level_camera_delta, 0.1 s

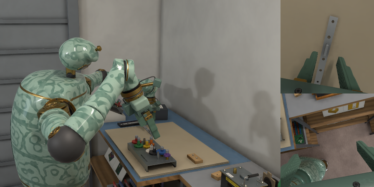R 29 364 1000, 39 91 14, 35 0 -94, 110. L 53 608 1764, 0 100 0, -95 1 -31, 38. Base. Camera 680, 0 24 97, 100 0 0

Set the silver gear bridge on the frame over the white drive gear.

L502515503500500500476 B500500500
